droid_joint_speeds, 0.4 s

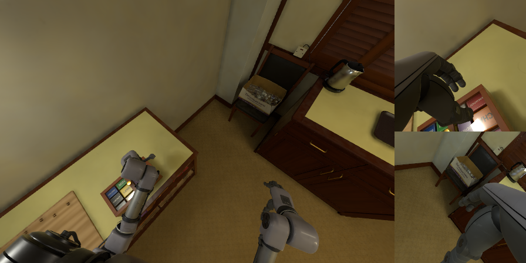R joints -18 0 137 0 -82 0, 350 -270 1103, 0 0 -100, 100 0 0, 96, tips 15 -12 123, 26 105 124, 5 106 125, -16 106 122, -40 102 103. L joints -21 4 128 -31 -91 63, 300 376 1079, 0 0 -100, -40 -92 0, 39, tips 15 -20 125, 23 -73 126, 5 -74 125, -11 -40 66, -27 -38 59. Torso joints 689. Base. Camera 221 22 1783, 44 16 -88, 34 -94 0

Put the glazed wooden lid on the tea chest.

done
